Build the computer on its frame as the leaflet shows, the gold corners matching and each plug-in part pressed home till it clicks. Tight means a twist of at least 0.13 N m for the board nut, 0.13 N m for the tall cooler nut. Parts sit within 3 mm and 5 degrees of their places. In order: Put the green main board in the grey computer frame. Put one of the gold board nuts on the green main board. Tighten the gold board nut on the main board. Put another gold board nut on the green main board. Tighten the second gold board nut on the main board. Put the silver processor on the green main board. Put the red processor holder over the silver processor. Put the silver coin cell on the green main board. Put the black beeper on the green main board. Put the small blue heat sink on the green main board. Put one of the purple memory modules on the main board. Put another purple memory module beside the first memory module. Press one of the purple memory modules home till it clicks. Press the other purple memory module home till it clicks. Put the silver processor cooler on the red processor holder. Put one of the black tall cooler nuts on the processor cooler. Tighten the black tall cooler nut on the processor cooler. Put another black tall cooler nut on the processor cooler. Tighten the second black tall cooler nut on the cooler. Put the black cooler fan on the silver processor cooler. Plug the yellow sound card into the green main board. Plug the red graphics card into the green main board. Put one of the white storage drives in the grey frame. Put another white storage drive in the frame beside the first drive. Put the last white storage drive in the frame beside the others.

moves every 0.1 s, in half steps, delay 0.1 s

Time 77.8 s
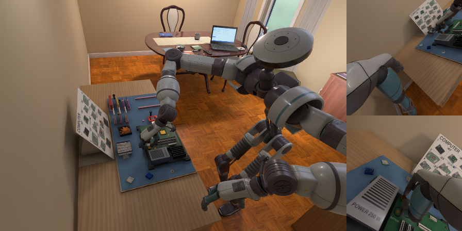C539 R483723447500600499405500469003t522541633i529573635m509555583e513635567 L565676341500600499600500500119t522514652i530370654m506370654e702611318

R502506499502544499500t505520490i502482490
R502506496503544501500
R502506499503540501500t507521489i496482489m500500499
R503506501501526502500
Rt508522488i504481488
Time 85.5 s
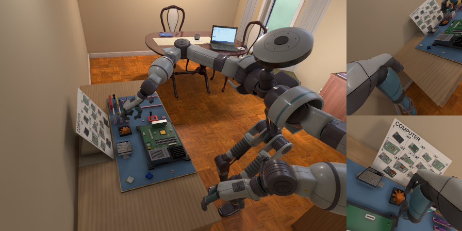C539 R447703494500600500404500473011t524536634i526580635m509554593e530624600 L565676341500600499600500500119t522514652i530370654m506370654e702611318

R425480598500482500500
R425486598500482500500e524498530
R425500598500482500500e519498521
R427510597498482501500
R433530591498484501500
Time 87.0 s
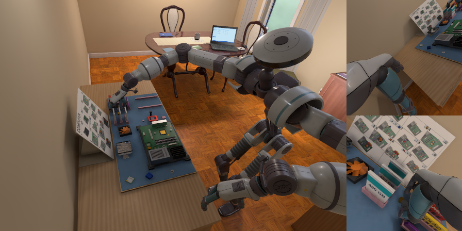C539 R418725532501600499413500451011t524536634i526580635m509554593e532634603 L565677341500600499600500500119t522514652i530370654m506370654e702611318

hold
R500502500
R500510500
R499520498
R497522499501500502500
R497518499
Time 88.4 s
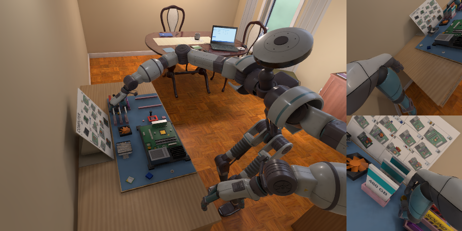C539 R418729532500600500413500451011t524536634i526580635m509554593e531636602 L565677341500600499600500500119t522514652i530370654m506370654e702611318

Ri501495500
Rt500504500i501495500
Ri500495500
Rt500502500i500495500
Rt500498500i500499500
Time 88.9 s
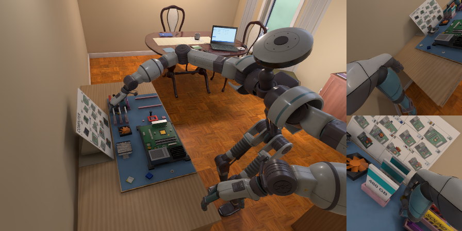C539 R418729532500600500413500451004t524540634i527573636m509554593e531636602 L565677341500600499600500500119t522514652i530370654m506370654e702611318

Rt500502498i500498498m500500499
R500502500t501505497i501496497m500500496
Rt501507497i501494497
Rm500500496
Rt500507497i501492497m500500496
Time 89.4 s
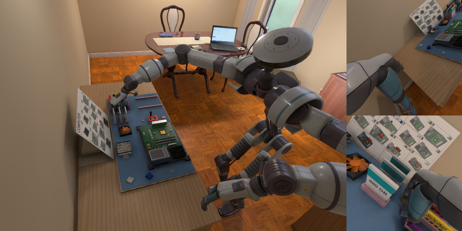C539 R418729532500600500413500451004t524539633i527573635m509554589e531636602 L565677341500600499600500500119t522514652i530370654m506370654e702611318

Rm500500496
Rm500500496
Rt501508497m500500496
hold
Rm500500496
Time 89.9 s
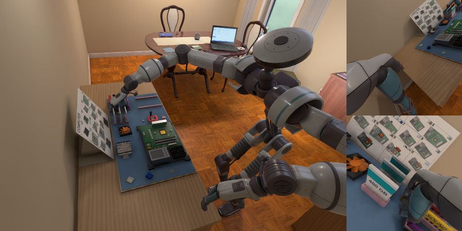C539 R418729532500600500413500451004t524539634i527572636m509554582e531636602 L565677341500600499600500500119t522514652i530370654m506370654e702611318

R500500500
R500494500
R500486500m500501499
R500474500
R500464500
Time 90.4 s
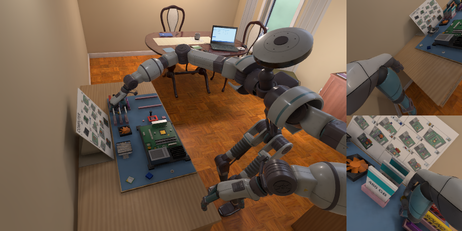C539 R418727532500600500413500451004t524539634i527572636m509555579e532635603 L565677341500600499600500500119t522514652i530370654m506370654e702611318

R500452500e504478507
R500440500e505474508
R500430500e510476512
R503430501e510476512
R516428495499494498500e516476518
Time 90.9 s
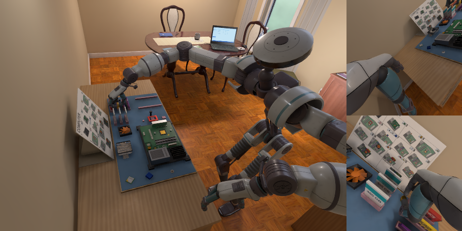C539 R418711532499600500413499451004t524539634i527572636m509555579e534630606 L565677341500600499600500500119t522514652i530370654m506370654e702611318

R535432487499484498500e523478525
R567438478500472500500e533484536
R595448467500460500500e543488544
R610460464500454500500
R612476463501452497500
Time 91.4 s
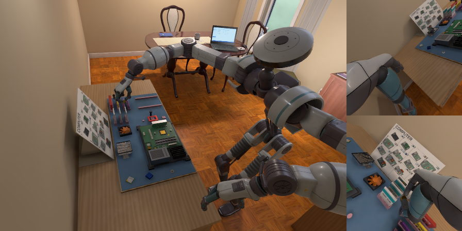C539 R436696526499600500429499430004t524539634i527572636m509555579e543626615 L565676341500600499600500500119t522514652i530370654m506370654e702611318

R612488463501452497500
R610492460499452498500
R611498462498452497500
R612502463500452496500e521504517
R614510462501452497500e515502512
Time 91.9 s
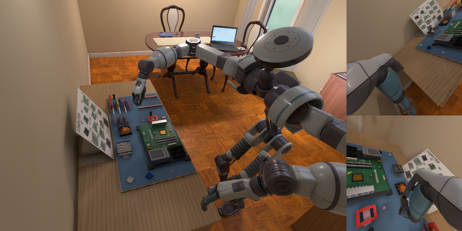C539 R465695516499600500464500407004t524539634i527572636m509555579e551628622 L565677341500600499600500500119t522514652i530370654m506370654e702611318

R611514462501454497500e515504512
R611520462500454496500e510508508
R611524462500452496500e501506502
R614536462501452497500e500510500
R611542462499454498500e496514498
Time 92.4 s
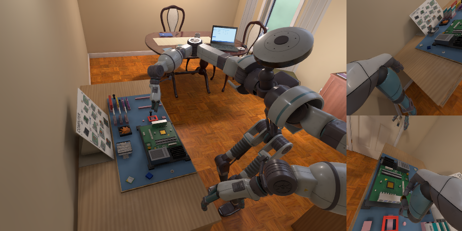C539 R494700507499600501505501400004t524539634i527572636m509555579e553630624 L565677341500600499600500499119t522514652i530370654m506370654e702612318

R600550466499458498500e490510492
R587564472501462497500e481512486
R561562477501472497500
R541564486501484497500
R517552494499492498500
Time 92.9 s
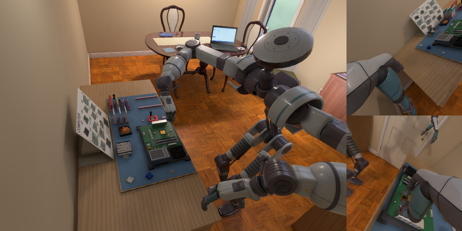C539 R513715501499600501532501405004t524539634i527572636m509555579e550633622 L565677341500600499600500500119t522514652i530370654m506370654e702611318

R506536498
R500518500
hold
R500500500
hold
hold
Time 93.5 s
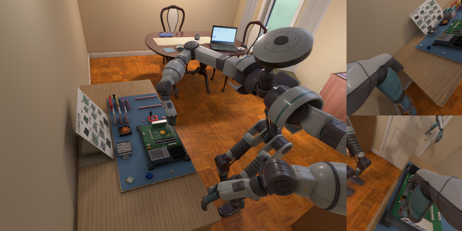C539 R514719500499600500534500406004t524539634i527572636m509555579e549634621 L565677341500600499600500500119t522514652i530370654m506370654e702611318

R500502500
R499506498499502503500
R499506498
R500506500
R500506500
R500508500
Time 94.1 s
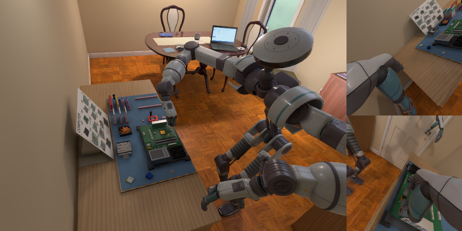C539 R514721500498600500533501406004t524539634i527572636m509555579e549635621 L565677341500600499600500500119t522514652i530370654m506370654e702611318

R500506500
R500506500
R500506500
hold
R500502500
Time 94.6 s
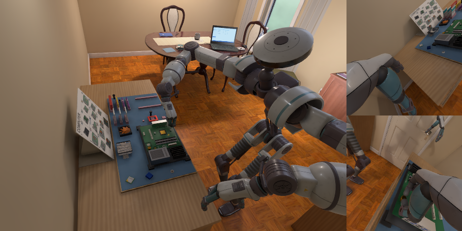C539 R514722500498600500533501406004t524539634i527572636m509555579e549635621 L565677341500600499600500500119t522514652i530370654m506370654e702611318

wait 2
Rt500504498i501496498
Rt500501500i500499500
Rt500499500i500501500
hold
Rt500498500i500502500
Rt500498500i500502500
Rt500495500i499506500m500499503
Rt500497500i499506500m500499507
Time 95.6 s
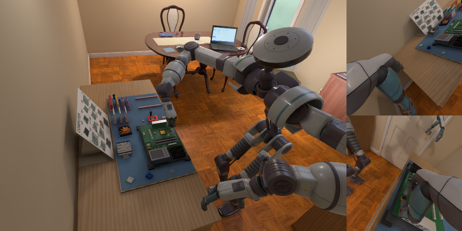C539 R514723500498600500533501406008t524536634i527575636m509555580e549635621 L565677341500600499600500500119t522514652i530370654m506370654e702611318

Rt500500499m500498509
Rm500499509
R500494500m500500507
R500482500t500501500i500500499
R500478500
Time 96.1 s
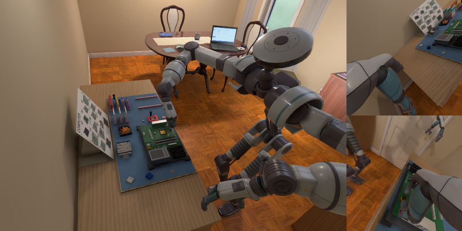C539 R514721500498600500533501406010t524536633i526580636m509554592e549635621 L565677341500600499600500500119t522514652i530370654m506370654e702611318

R500486500
hold
hold
hold
R500492500t500496500i499504500
R500482500t500492500i499508500
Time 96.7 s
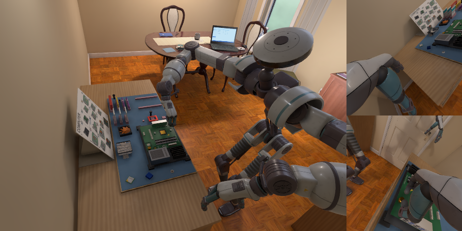C539 R514719500498600500533501406011t524536633i526580635m509554592e549634621 L565677341500600499600500500119t522514652i530370654m506370654e702611318

R502474503503498501500t500489501i499510500
R504474507509498503500t499489503i498511503
R509474513519496504500t497489509i498510509e491480494
R511476517526494507500t497489513i497511513e485476488
R511480521530492509500t498491514i498507514
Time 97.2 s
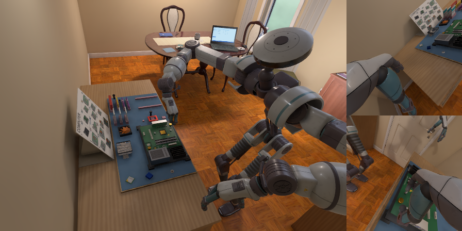C539 R515712503494599511536512407036t522519642i523598644m509554592e549631621 L565677341500600499600500500119t522514652i530370654m506370654e702611318

R512488523531494511500t502492511i499508510
R510500522528494510500t502496506
R509508518524494508500i500503502
R506520513518496505500t499498501
R501526509510498505500
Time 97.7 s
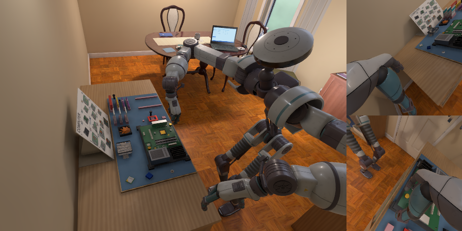C539 R517713509485594532538535415048t523511653i521606655m509554592e545629617 L565677341500600499600500500119t522514652i530370654m506370654e702611318

R485524507
R473516506
R474508500
R483504492502500499500
R482502488e483492485
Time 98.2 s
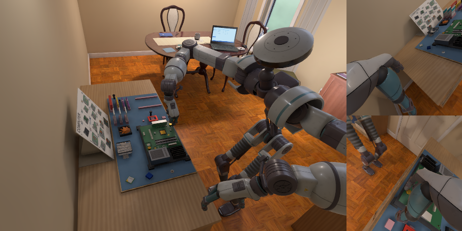C539 R514716510485593534539537416051t522510653i524609655m509554592e542630615 L565676341500600499600500500119t522514652i530370654m506370654e702611318

R479502490i497496500
R477500494
R478502500i497492500
R480502506i498490500
R479500509i500489501
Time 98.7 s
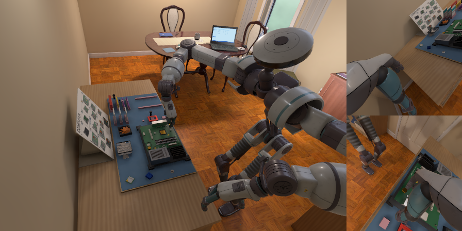C539 R509716508485593534539537416053t522510653i519611654m509554592e540629612 L565677340500600499600500500119t522514652i530370654m506370654e702611318

R477494498i501489501
R484490482i501489501
R520490468i501495500
R554494470i501503500
R564498506i501506500e520498520
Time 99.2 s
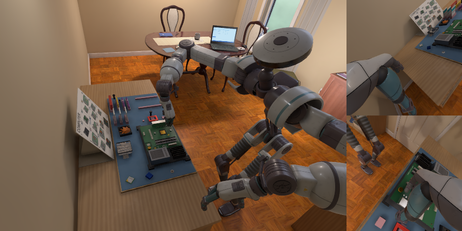C539 R511715503485593535538538416047t522510653i521600655m509554592e537629610 L564677341500600499600500500119t522514652i530370654m506370654e702611318

R545502544e545498547
R510508548e538500540
R480514527
R471508502
R480502487
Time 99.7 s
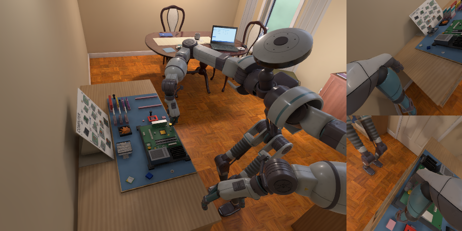C539 R514716511485593534539537416050t522509653i524606655m509554592e543629616 L565676341500600499600500500119t522514652i530370654m506370654e702612318

R481500486
R479502490499502503500i496500499
R475502495
R476502499i496494500
R479502504i498491500
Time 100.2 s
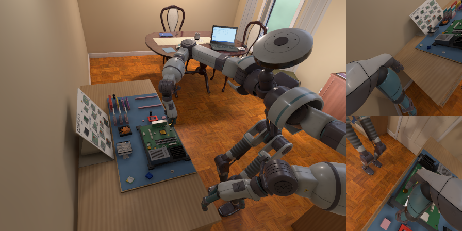C539 R510716508485593534539537416053t522510653i520613654m509554592e540629613 L565677341500600499600500500119t522514652i530370654m506370654e702612318

R482502505i499490501
R479496497i501490501
R484490482i501490501
R518490469i501497500
R554494470i501503500e493490493
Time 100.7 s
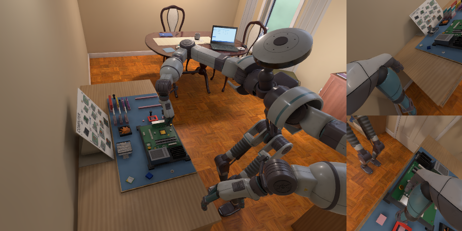C539 R507715505484593534538537415048t522509653i521601655m509554592e538629610 L565676341500600499600500500119t522514652i530370654m506370654e702612318

R564498506i501505500
R545500544
R510508548
R480512527
R471510502
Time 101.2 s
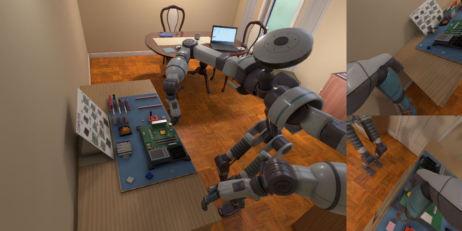C539 R515716511484593534538537415050t522509653i522606655m509554592e544629616 L565676341500600499600500500119t522514652i530370654m506370654e702611318

R480506487
R481502486
R479502490
R478502495i496496500
R476502499i496493500
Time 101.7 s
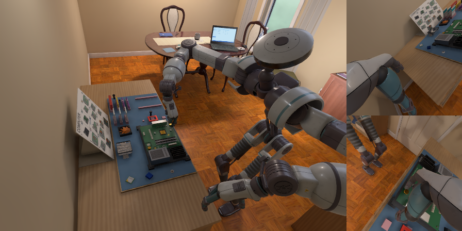C539 R511716508485593534539537416053t522509653i522613654m509554592e541629613 L565677341500600499600500500119t522514652i530370654m506370654e702612318

R476502504i497491500
R481502507i499489500
R488502508i501489500
Ri501490500
Ri501492500
